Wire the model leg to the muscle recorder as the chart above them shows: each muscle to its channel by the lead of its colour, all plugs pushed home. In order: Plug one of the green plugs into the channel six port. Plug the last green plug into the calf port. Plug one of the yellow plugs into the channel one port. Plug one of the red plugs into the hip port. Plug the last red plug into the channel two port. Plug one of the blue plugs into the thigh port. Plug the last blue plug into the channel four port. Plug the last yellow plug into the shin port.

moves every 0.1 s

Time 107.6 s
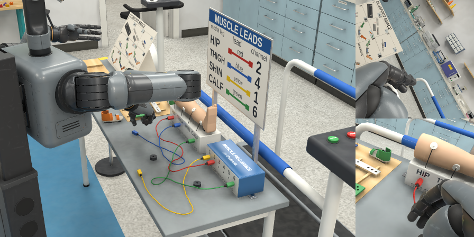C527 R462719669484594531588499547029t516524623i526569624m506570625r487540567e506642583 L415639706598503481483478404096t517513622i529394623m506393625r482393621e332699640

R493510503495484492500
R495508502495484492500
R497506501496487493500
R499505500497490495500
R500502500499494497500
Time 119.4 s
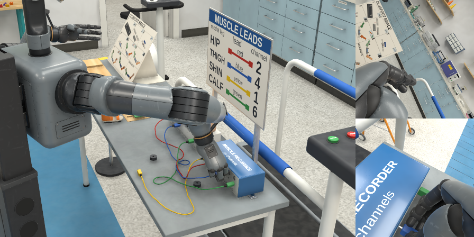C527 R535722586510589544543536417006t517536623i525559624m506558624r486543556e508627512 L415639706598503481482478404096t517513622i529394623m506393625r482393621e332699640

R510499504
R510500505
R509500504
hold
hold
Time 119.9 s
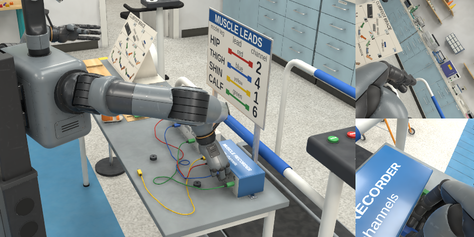C527 R536722587510589544542536417006t516536623i525559624m506558624r486543556e508627513 L414639706598503481482478404096t517513622i529394623m506393625r482393621e332699640

R505500502
R502500501
R500500501
R499500500
R499499500
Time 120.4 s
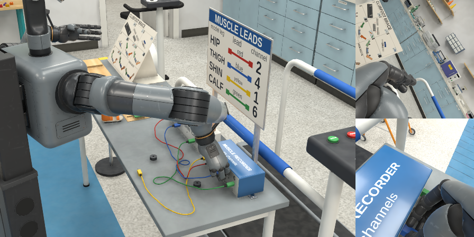C527 R536722587510589544543536417006t517536623i525559624m506558624r486543556e508627513 L415639706598503482483478404096t517513622i529394623m506393625r482393621e332699640

hold
hold
R499500501t503520493i499489496m500490495
Rt499500500i500499500m500499500
Rt500499500i500501500m500501500
Rt500499500i500501500m500502500
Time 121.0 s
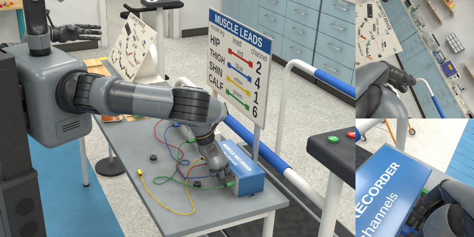C527 R536722587511589544543536417010t517534624i525561625m506559625r486543556e508627513 L415639706598503481482478404096t517513622i529394623m506393625r482393621e332699640

Rt500499499i500502499m500502499
Rt500498500i500502500m500502500
Rt500494500i500505500m500505500r500499504
Rt500495500i501506500m500504500r500499505
Rm500502500r500500506
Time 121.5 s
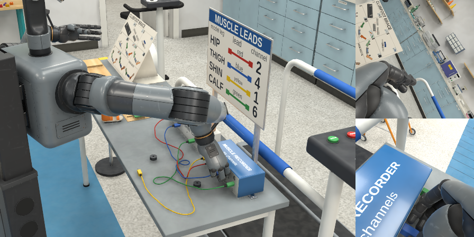C527 R536722587511589544543536417020t517529623i525566624m506565624r487542559e508627513 L415639706598503481483478404096t517513622i529394623m506393625r482393621e332699640

R500500499r500499506
R499497497r500499505
R497491493i500501501
R494485493500498499500i500499500r500499502
R489481496500494497500i500497500
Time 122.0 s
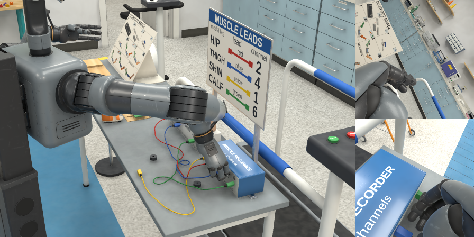C527 R535720585511589544543536417022t517528623i526569625m506565624r487541566e506624510 L415639706598503481482478404096t517513622i529394623m506393625r482393621e332699640

R484480504500490494500t500503500i500499500m500499500
R480481515501488493500t500500501i500499500m500501500
R477484523501486492500t500498500m500502500
R477487528501485492500e507500511
R477489530501485492500t500497500i500501500m500502500
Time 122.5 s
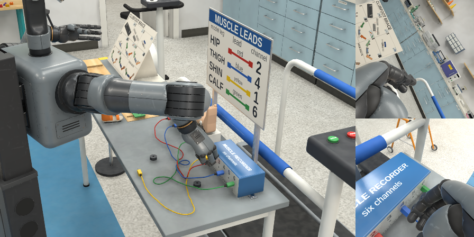C527 R523709593511587549567530432023t517528623i525567624m506566624r487540567e505622510 L415639706598503481482478404096t517513622i529394623m506393625r482393621e332699640

R477491530501485493500
R478492530502485494500t500498500i500502500m500502500
R478493530502485494500m500502500
R478494530501485494500t500498500m500502500
R478495530500484495500
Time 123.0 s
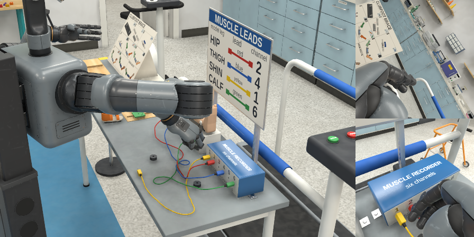C527 R511705610508584553586521454028t517525623i526569624m506569624r487540567e511626520 L415639706598503482483478404096t517513622i529394623m506393625r482393621e332699640

R477495531500484495500
R477496531500484495500e509505526
R477497530500484496500
R477497530499483496500
R476497530498483496500
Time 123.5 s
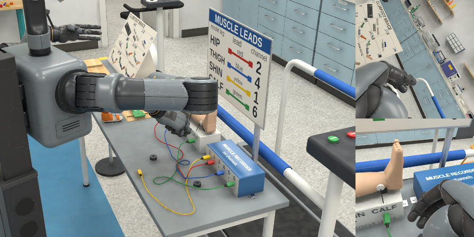C527 R497703627498585553598513484029t517524623i526569624m506569624r487540567e515629534 L415639706598503482483478404096t517513622i529394623m506393625r482393621e332699640

R475498529498484496500
R475499528497484496500
R473499528496483496500
R472500527496484496500
R471502525496484495500
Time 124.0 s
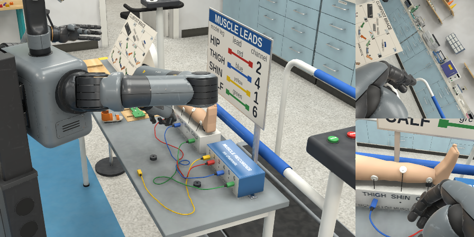C527 R482702642490589545599504514029t517524623i526569624m506569624r487540567e516632552 L415639706598503482483478404096t517513622i529394623m506393625r482393621e332699640

R469504521495483495500
R467505518495483495500
R465508510495484495500e493500531
R466510500494484494500e493500526
R470511492494484494500e493499519
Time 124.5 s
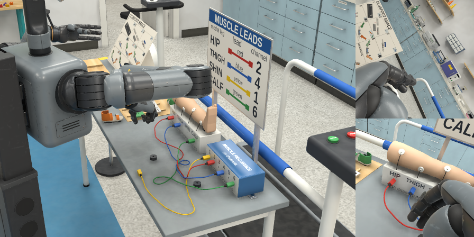C527 R465706649487593534591498541029t517524623i526569624m506569624r487540567e513634569 L415639707598503482483478404096t517513622i529394623m506393625r482393621e332699640

R477510487494484494500e497498510
R484508486494485494500
R490506487495488494500
R494504492497492496500
hold
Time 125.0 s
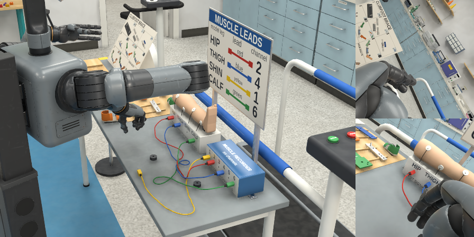C527 R456711642492598520576493565029t517524623i526569624m506569624r487540567e511632573 L415639706598503481482478404096t517513622i529394623m506393625r482393621e332699640

hold
hold
B500500499
B500500491
B500500475
R501500499 B500500457
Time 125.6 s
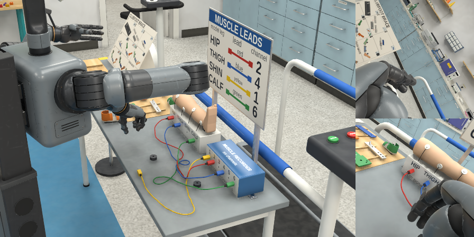C527 R457711640492598520577493563029t517524623i526569624m506569624r487540567e511632569 L418639706598503479480478405096t517513622i529394623m506393625r482393621e334699641

L503500499 B500500443
B500500436
B500500433
R500499499 L500499499 B500500436
B500500445
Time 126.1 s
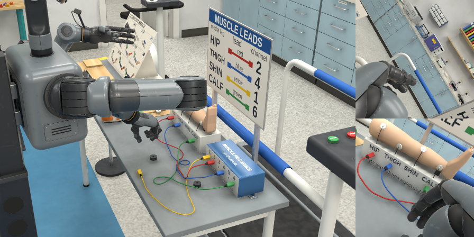C527 R472711622497598521590493543029t517524623i526569624m506569624r487540567e508632541 L450639695590503456458478412096t517513622i529394623m506393625r482393621e352699653

R499500500 L499500500 B500500457
B500500473
hold
R499500502 L498500502
hold
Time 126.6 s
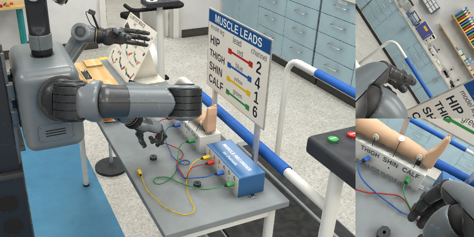C527 R476711614499598522593493535029t517524623i526569624m506569624r487540567e504632530 L461639689586503448450478416096t517513622i529394623m506393625r482393621e360699656

hold
hold
hold
hold
hold
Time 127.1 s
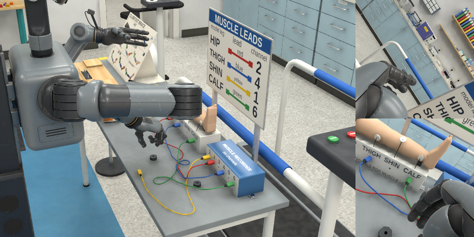C527 R476711615499598522593493535029t517524623i526569624m506569624r487540567e504632531 L460639690586503449451478416096t517513622i529394623m506393625r482393621e359699656

R494504486
R488510471
R484517463
R484521463
R488522473
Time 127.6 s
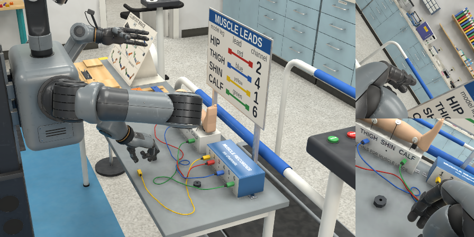C527 R469719599499598522593493535029t517524623i526569624m506569624r487540567e504635524 L460639689586503449450478416096t517513622i529394623m506393625r482393621e359699656

R493520485
R496512493499499500500
hold
hold
hold
R500506503500502500500t500504500i500496500m500496500
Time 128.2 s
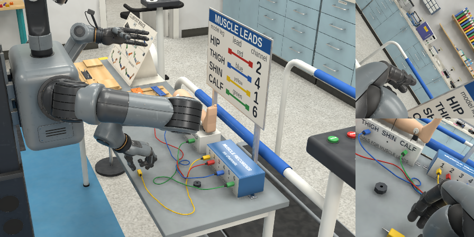C527 R468723596499598521593493536029t517524623i526569624m506569624r487540567e504639523 L460639689586503449450478416096t517513622i529394623m506393625r482393621e359699656

R499512506500503500500t501510498i500496499m500496499r500500499e500510514
R498513507500503500500t500502500i500499500m500498500r500501500e501506520
R498512506500502500500t500504499i500498500m500498499e500504519
R499510504499502500500t501516495i499492498m500492497r500500498e500503515
R500507501t500498500i500501500m500500501r500499500e500499512
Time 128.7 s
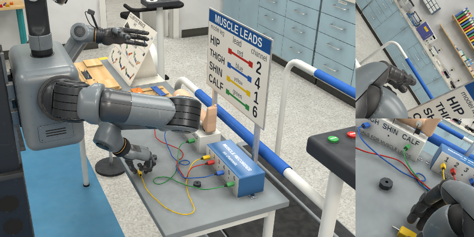C527 R467730599500598521595493532014t517533622i525564624m506564623r487541566e504642531 L460639690586503449451478416096t517513622i529394623m506393625r482393621e359699656

R500504500t501508498i500496499m500495499r500500499e500496510
R500503500t499490503i500503502m500503502r500500501e500496508
Rt499497501i500501500m500501500e501497503
Rt500502500i500499500m500499500r500500498
Rt500497501i500501501m500501501r500500501
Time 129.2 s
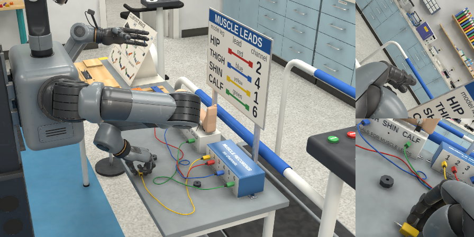C527 R467731599500598521595493531015t517532623i525564624m506563624r487540566e504641534 L460639690586503449450478416096t517513622i529394623m506393625r482393621e359699656

Rt500499501i500500501m500499501
Rt500501501i500496500m500496500
Ri499494499m500495500
Rt500505500i499494500m500495500
Rt499500500i500501500m500498500
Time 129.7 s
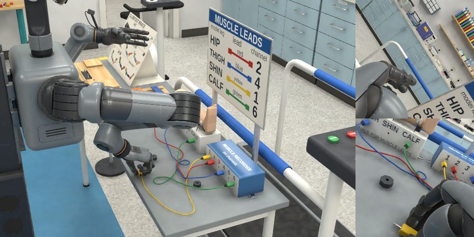C527 R467731599500598521595493531010t517533624i525560625m506559625r487540567e504641534 L460639690586503449450478416096t517513622i529394623m506393625r482393621e359699656

Rt501515495i500494498m500494497r500500499
Rt504530487i499486494m500487493r500500497
Rt506539479i498480491m500482489
Rr500500497
Ri498479491m500481490r500500497
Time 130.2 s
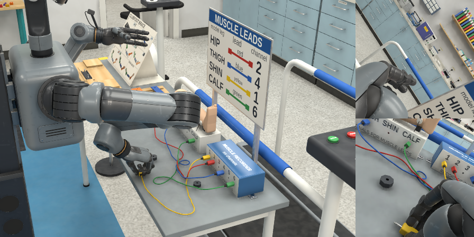C527 R467731599500598521595493531006t517536623i525560624m506558624r487540563e504641534 L460639690586503449450478416096t517513622i529394623m506393625r482393621e359699656

Rr500500497
Rr500500497
hold
Rr500500497
hold
R500499500
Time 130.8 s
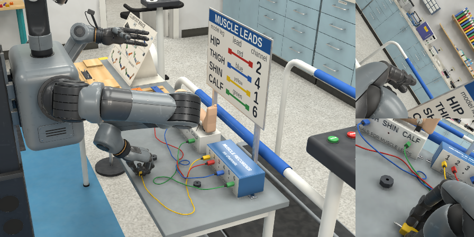C527 R467731599500598521595493531006t517537623i525560624m506559624r487540559e504641534 L460639690586503449450478416096t517513622i529394623m506393625r482393621e359699656

R500495500r500501499
R500491500501501500500
R500488500503504501500e502489501
R501485501505507502500r500501499e501485505
R502481504507511503500e501489501
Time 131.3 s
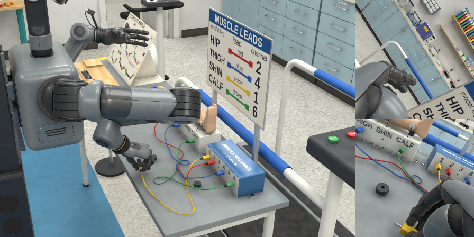C527 R467725599500597525596494526006t517537623i525560624m506559624r487541557e504636535 L460639690586503449450478416096t517513622i529394623m506393625r482393621e359698656

R504478509509513504500
R505479514510514504500
R507481517509515503500
R508485520508514503500
R509488523508514503500
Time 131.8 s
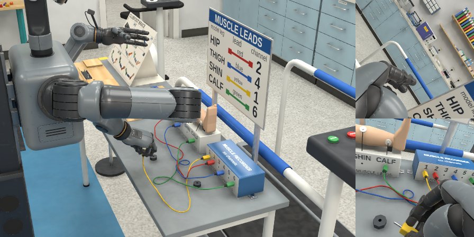C527 R471715608502591541600499498006t517537623i525560624m506559624r487542557e504637535 L460639689586503449450478416096t517513622i529394623m506393625r482393621e359698655

R510491524508515502500
R510493524508515502500
R510496525507514502500e497502522
R511498525505514502500e496498526
R511499526505514502500e494496528
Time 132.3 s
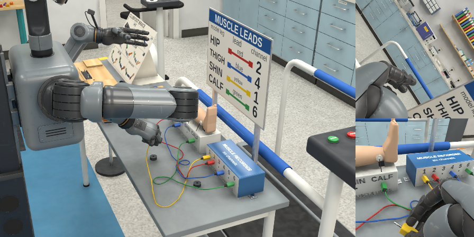C527 R476711622510586551596506471006t517537623i525560624m506559624r487542557e502640545 L460639689586503449451478416096t517513622i529394623m506393625r482393621e359699656

R511500526504514503500e494498525
R511502526503514503500e493506522
R511503525503514504500e492511519
R512505525502514504500e492513517
R512506525502514504500
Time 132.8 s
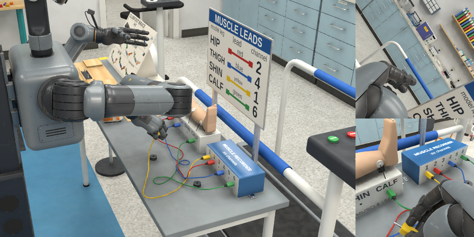C527 R483712636519584551583514447006t517537623i525560624m506559624r487542557e498644557 L460639689586503449451478416096t517513622i529394623m506393625r482393621e359699656

R512508524501514505500
R513510523501514506500
R513513521501513506500
R513514519501513506500
R511514515500513507500
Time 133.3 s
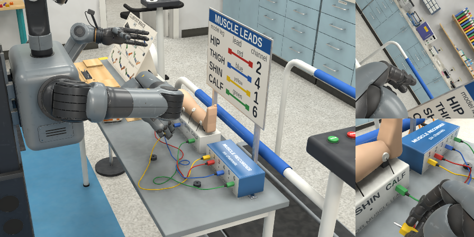C527 R490719649523586547564523427006t517537623i525560624m506559624r487542557e491651567 L460639690586503449451478416096t517513622i529394623m506393625r482393621e359699656

R510514510500512507500t506535481i498478490m500480489r500501500
R507511506501510506500
R505508503501508505500
R503504501501505503500
hold
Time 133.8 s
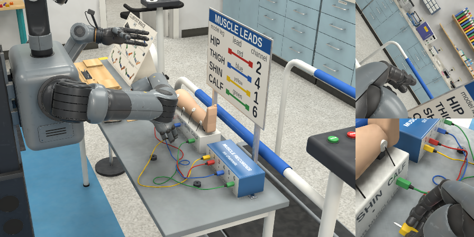C527 R493724652521588543548529417006t517536623i525560624m506559624r486543557e487655570 L460639690586503449450478416096t517513622i529394623m506393625r482393621e359699656

hold
hold
R504498502499500503500
R508496504497500507500
R512496506497500509500
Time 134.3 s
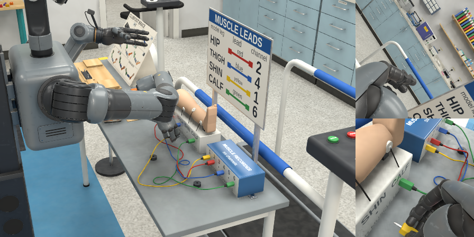C527 R495723653515590540545530416006t517536623i525560624m506559624r486543557e487655571 L460639690586503449450478416096t517513622i529394623m506393625r482393621e359699656

R515496507497500508500
R515497507498500507500
R513498505498500505500
R509498503
R506499503
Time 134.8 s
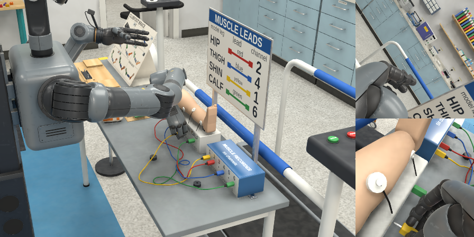C527 R501722656507593537542531415006t517536623i525560624m506559624r486543557e484653575 L460639690586503449451478416096t517513622i529394623m506393625r482393621e359699656

R506500502
R505500502
R503499501
hold
hold
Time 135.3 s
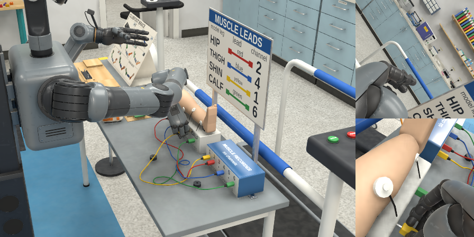C527 R503722657507593537543531415006t517536623i525560624m506558624r486543557e484652575 L460639689586503449450478416096t517513622i529394623m506393625r482393621e359699656

hold
R505500502
R508500503
R508500503
R509500504
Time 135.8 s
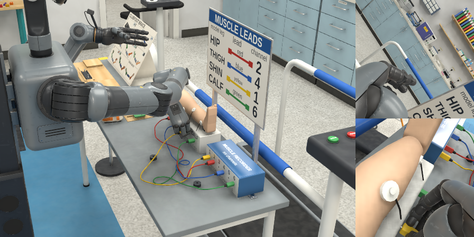C527 R505722657506593537542531415006t516537623i525560624m506559624r486543557e483652576 L460639689586503449450478416096t517513622i529394623m506393625r482393621e359699656

R510501504
R509501503
R508500503
R507500503
R504500502t507537480i498480491m500481490
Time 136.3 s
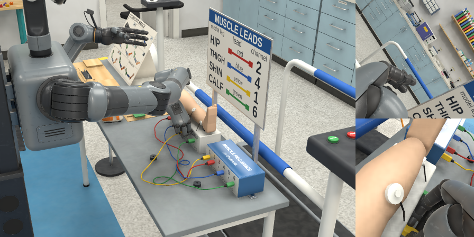C527 R505722658506593537542531415006t516537623i525560624m506559624r486543557e482652577 L460639689586503449450478416096t517513622i529394623m506393625r482393621e359699656

R501500500
R499500500
R498500499
hold
hold
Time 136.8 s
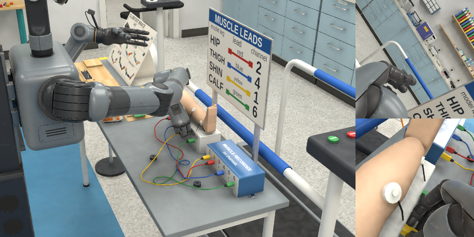C527 R505722657507593537542531415006t517537623i525560624m506559624r486543557e483652576 L460639690586503449450478416096t517513622i529394623m506393625r482393621e359699656

R499500499500500501500t504529487i499484494m500485493
Rt501510497i500495499m500495498
Rt500499500i500501500m500501500
Rt500499500i500501500
R499500500t500499500i500502500m500502500
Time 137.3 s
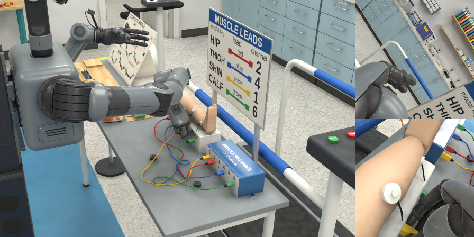C527 R505722657506593537542531415010t517534623i525562625m506560625r486543557e483652576 L460639690586503449450478416096t517513622i529394623m506393625r482393621e359699656

Rt500499500i500502500m500502500
Rt500495500i500505500m500504500r500499501
Rt500494500r500499505
Rt500496500i500502500r500497507
Ri500499500r500498507
R500499499r500499505
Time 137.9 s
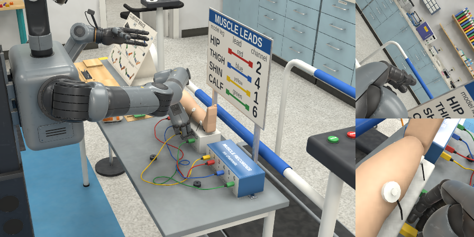C527 R505722657506593537542531415020t517529623i525566625m506565625r487540563e483652576 L460639690586503449450478416096t517513622i529394623m506393625r482393621e359699656

R498493496
R495487492r500500502
R491480488501500498500
R486475484502501496500t500498501i500502500m500502500e516496481
R479469481502501495500e516489481
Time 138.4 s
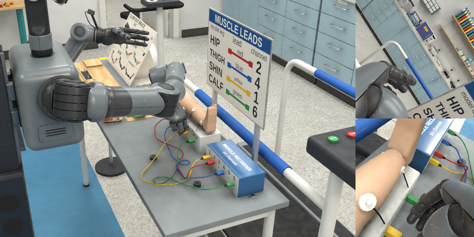C527 R501714652509592539543531415021t517528623i525565625m506565625r487540567e490650569 L460639690586503449450478416096t517513622i529394623m506393625r482393621e359699656

R472466480502501494500t500497500i500503500m500503500e515478484
R467466480502500494500t500496500i500504500m500504500e513467489
R464468480502500495500t500499500i500501500m500501500e509461495
R462469480501500495500t500494500i501505500m500506500e504457501
R462471481500500496500t500498500i500501500m500502500e498454504
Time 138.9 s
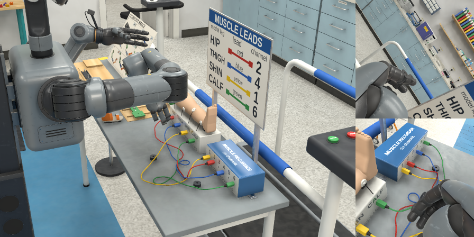C527 R483696641519588543546531417029t517524624i526570625m506570625r487540567e495632564 L460639690586503449450478416096t517513622i529394623m506393625r482393621e359699656

R466476484500500497500t500493500i501507500m500507500e494458507
R472482487501500498500t500499500i500501500m500501500e492466507
R478489490500500498500t500494500i501506500m500506500e493478506
R484495493t500494500i501506500m500506500
R491498497500500500500
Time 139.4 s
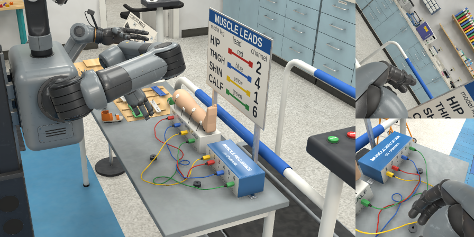C527 R469688634524587544548529417044t517517624i526577625m506578625r487540567e492617567 L460639690586503449450478416096t517513622i529394623m506393625r482393621e359699656

hold
hold
hold
hold
hold
